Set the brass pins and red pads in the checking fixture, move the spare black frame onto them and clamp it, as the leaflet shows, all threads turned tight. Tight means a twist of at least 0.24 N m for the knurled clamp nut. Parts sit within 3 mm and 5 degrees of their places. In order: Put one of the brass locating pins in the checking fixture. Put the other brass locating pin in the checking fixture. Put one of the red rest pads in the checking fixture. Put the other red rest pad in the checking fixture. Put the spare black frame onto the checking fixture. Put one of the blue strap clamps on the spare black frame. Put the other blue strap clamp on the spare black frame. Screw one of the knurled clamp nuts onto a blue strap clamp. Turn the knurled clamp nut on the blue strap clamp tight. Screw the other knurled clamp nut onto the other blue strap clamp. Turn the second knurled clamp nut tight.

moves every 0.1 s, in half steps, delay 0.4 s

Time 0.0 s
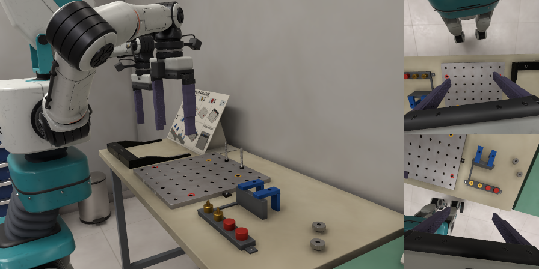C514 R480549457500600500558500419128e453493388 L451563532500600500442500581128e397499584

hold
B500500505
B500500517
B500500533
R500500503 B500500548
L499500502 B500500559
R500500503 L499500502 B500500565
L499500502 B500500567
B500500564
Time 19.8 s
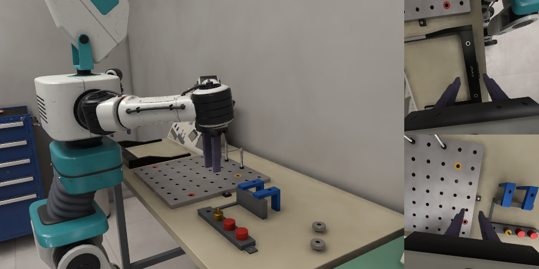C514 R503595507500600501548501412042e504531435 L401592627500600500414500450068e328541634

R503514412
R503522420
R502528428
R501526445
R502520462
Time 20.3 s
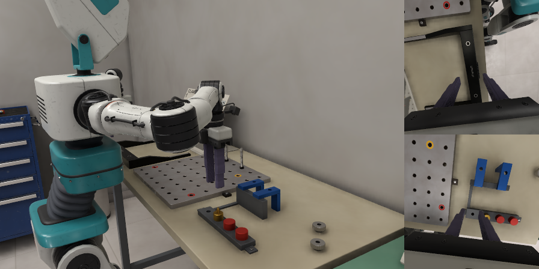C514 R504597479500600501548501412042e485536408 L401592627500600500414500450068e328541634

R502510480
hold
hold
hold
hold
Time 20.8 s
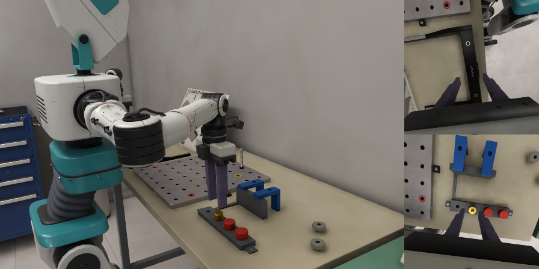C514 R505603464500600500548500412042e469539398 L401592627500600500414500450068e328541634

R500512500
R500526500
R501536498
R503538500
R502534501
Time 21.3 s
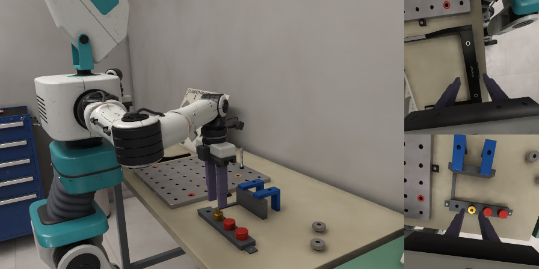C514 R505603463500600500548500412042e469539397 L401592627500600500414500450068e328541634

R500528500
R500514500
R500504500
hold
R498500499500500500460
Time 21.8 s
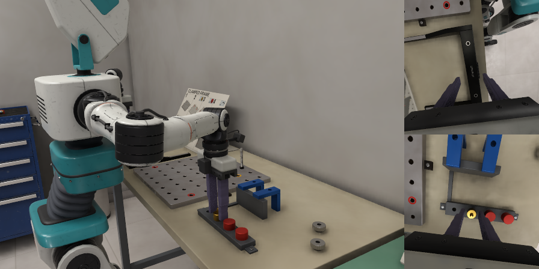C514 R505613463500600500548500412042e469539398 L401592627500600500414500450068e328541634

R500500500500500500460
R500500500500500500460
R500500500500500500460
hold
hold
hold
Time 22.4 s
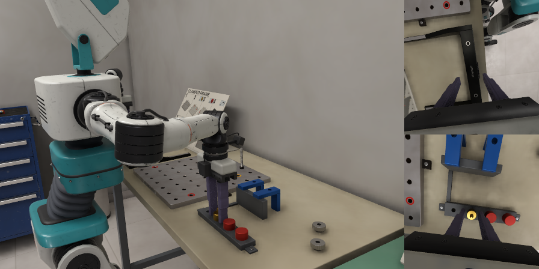C514 R505614463500600500548500412030e469539398 L401592627500600500414500450068e328541634

hold
R500482500
R500462500e497506500
R502438504e505504504
R505424515e519498511
R511434545
R520458574
R526480592
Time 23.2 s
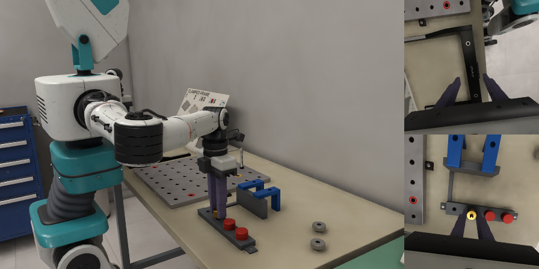C514 R505610463500600500548500412027e469539397 L401592627500600500413500450068e328541634

R526494597e581474574
R526500597
R528498596
R526500597
R526500597
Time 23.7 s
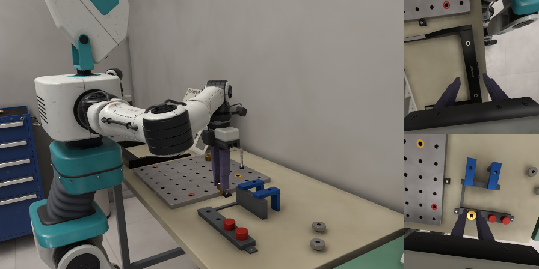C514 R509596478500600499548499412027e484536408 L401592627500600500414500450068e328541634

R526500597
R528500599
R528506596
R524512591
R522520581e515500580
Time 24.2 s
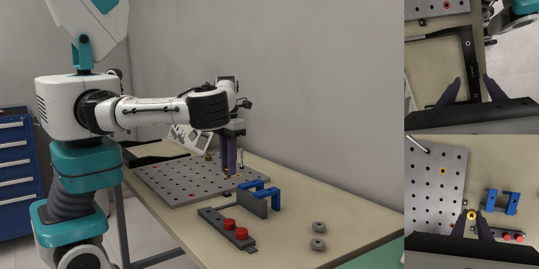C514 R516596505499600499548499412027e502531432 L401592627500600500414500450068e328541634

R520528568e509502566
R518538558
R516542554
R513534543
R509526529
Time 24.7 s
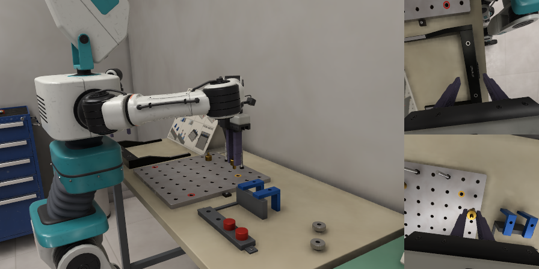C514 R523599530499600499548499412027e510531457 L401592627500600500414500450068e328541634

R505512512
hold
hold
R500506500
R500514500
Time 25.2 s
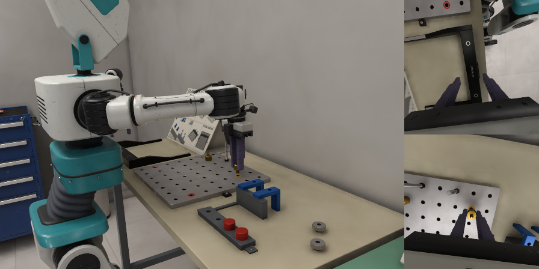C514 R526608544500600500548500412027e511535471 L401592627500600500414500450068e328541634

R500518497
R501518498
R500518500
R500516500
hold
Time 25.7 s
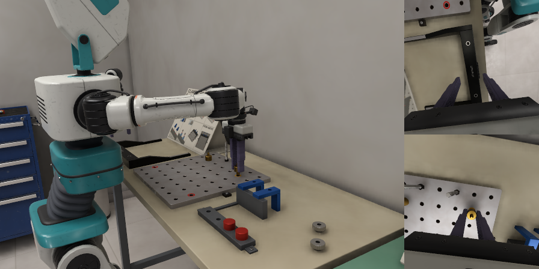C514 R526610544500600500548500412027e511536471 L401592627500600500414500450068e328541634

hold
R500502500500500500515
hold
hold
hold
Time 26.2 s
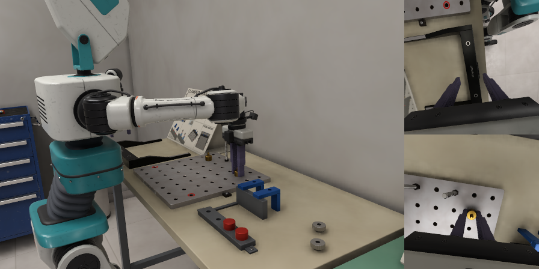C514 R526614544500600500548500412027e511537471 L401592627500600500414500450068e328541634

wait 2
R500496500
R500480500
R498460499
R498436493
R499420480499500502503
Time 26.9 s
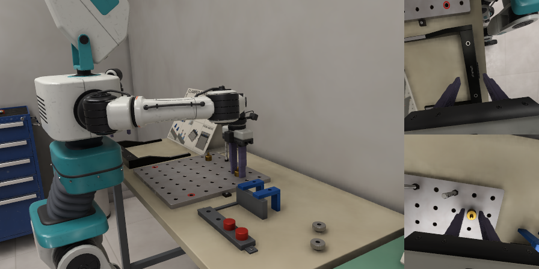C514 R527614544500600500548500412042e511538471 L401592627500600500414500450068e328541634

R492434448499502502500
R486462416
R482484399500502500500
R482496394
R482500394499502502500
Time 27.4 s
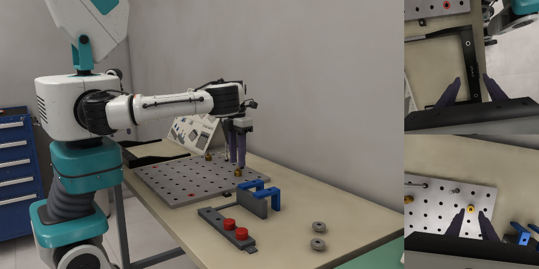C514 R526601542500600500548500412042e511532468 L401592627500600500414500450068e328541634

R482502394e465502397
R482502394499502502500
R482502394
R483502392499502502500
R482500394
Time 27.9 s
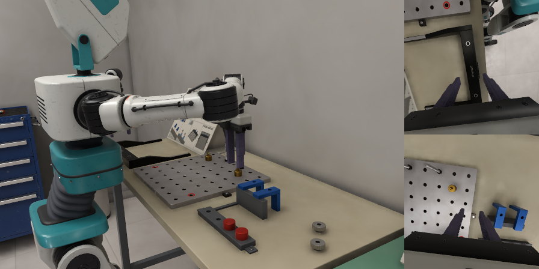C514 R522596516501600500546500411045e507531442 L401592627500600500414500450068e328541634

R482500394499502502500
R483502395
R484510403499502502500
R486516413
R486522422497502500500
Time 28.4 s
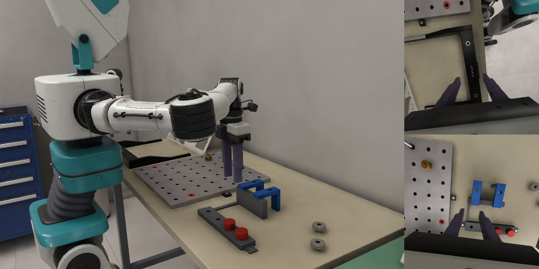C514 R517596486500600501545500411045e491534415 L401592627500600500414500450068e328541634

R488526429e438518470
R491524444
R493518462
R496512480
hold
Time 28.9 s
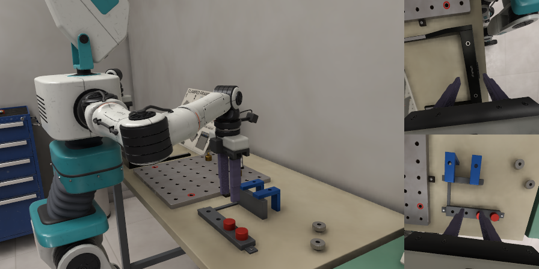C514 R513599460500600501543500410045e470539398 L401592627500600500414500450068e328541634

hold
hold
hold
R501512498
R504526498
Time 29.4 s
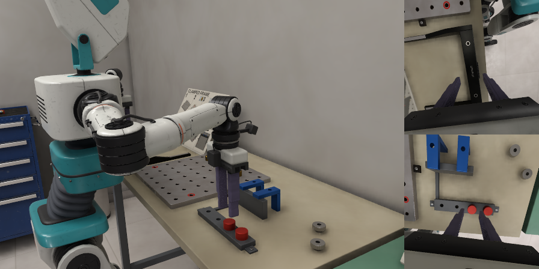C514 R511603451500600500543500410045e462541394 L401592627500600500414500450068e328541634

R503534497
R500538500
R500534500
R500526500
R500514500
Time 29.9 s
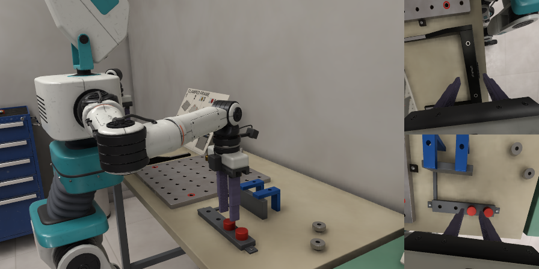C514 R512607451500600500543500410045e462541395 L401592627500600500414500450068e328541634

hold
R500500500
R500500500500500500460
R500500500500500500460
R500500500500500500460
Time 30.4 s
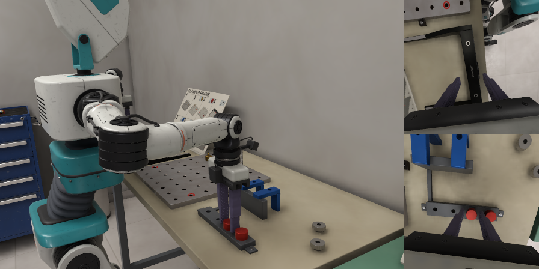C514 R512614451500600500543500410045e463540395 L401592627500600500414500450068e328541634

hold
hold
R500500500500502500469
hold
hold
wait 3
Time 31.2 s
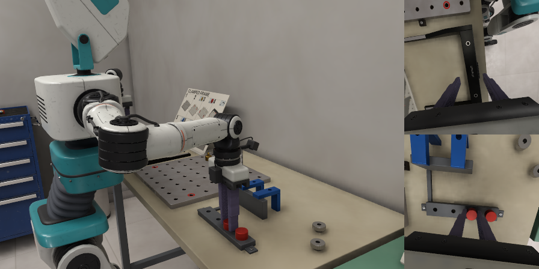C514 R512614451500600500542500409030e463540395 L401592627500600500414500450068e328541634

hold
R500482500
R499462504
R491444519
R480438538
R466458563502498501500
R457484585
R452498594
R451500595500498500500
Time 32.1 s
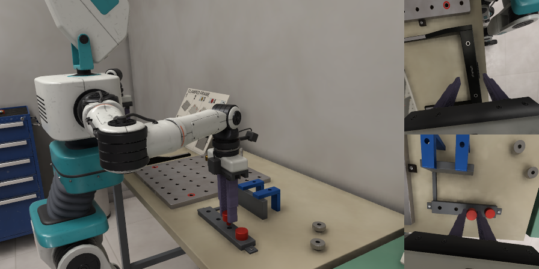C514 R511606453500600500542500409030e463540395 L401592627500600500414500450068e328541634

R452500594
R452500594502498501500e578482568
R451500595e579476577
R451498595e577476591
R450500594e571478602
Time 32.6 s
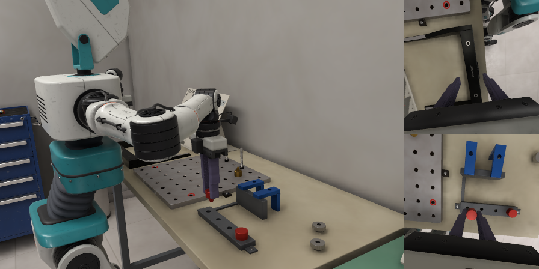C514 R499601475501600499544499410030e478537403 L401592627500600500414500450068e328541634

R452500594502498501500
R454498595
R451498595
R451500595
R452500594e516488618
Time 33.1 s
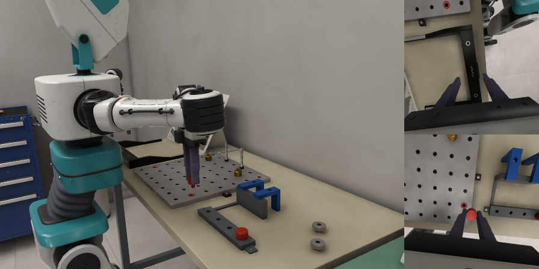C514 R486601501500600499544499410030e500532428 L401592627500600500414500450068e328541634

R452500594503498500500e505488616
R452500594e494494617
R453500597502498501500e486498610
R453498597
R452500594
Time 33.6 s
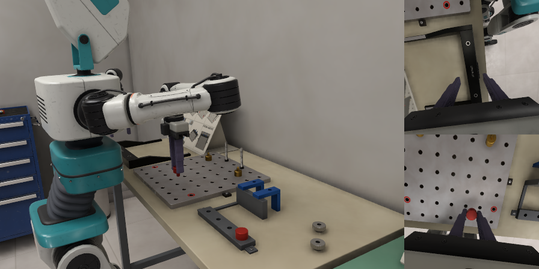C514 R472601527500600499545499411030e510528463 L401592627500600500414500450068e328541634

R454502592503498500500
R459508586
R464514578
R466522569
R472528563503498500500
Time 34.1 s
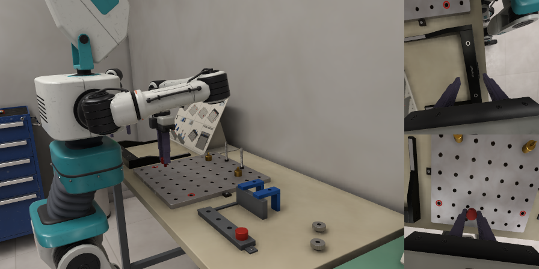C514 R458601553500600499546499411030e505527495 L401592627500600500414500450068e328541634

R478526550
R485518535
R494510519
hold
hold
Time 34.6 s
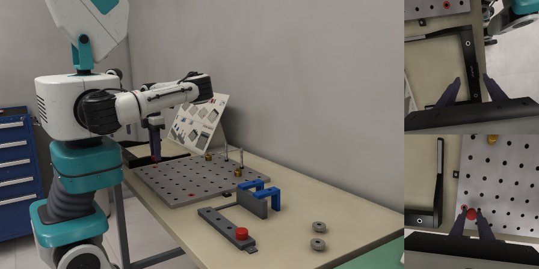C514 R448605574500600499547499412030e493531515 L401592627500600500414500450068e328541634

hold
R501506498
R501514496
R500520497
R500520500
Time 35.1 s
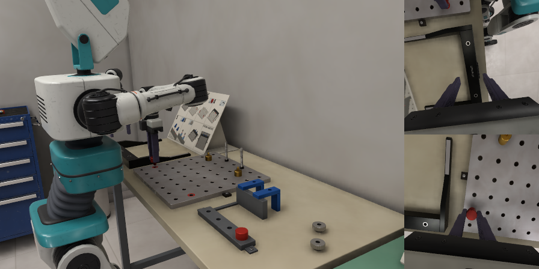C514 R445608578500600500548500412030e490533519 L401592627500600500414500450068e328541634

R501518498
R501516498
hold
hold
R501502498
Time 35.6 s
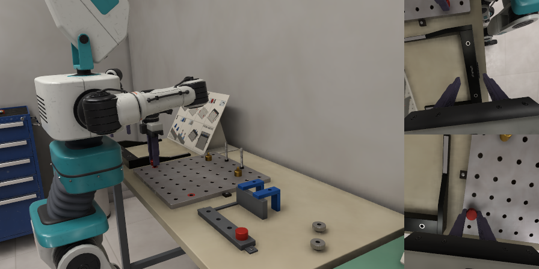C514 R445612578500600500548500412030e491535519 L401592627500600500414500450068e328541634

hold
R501502498500500500513
hold
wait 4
R499496502
R499482502
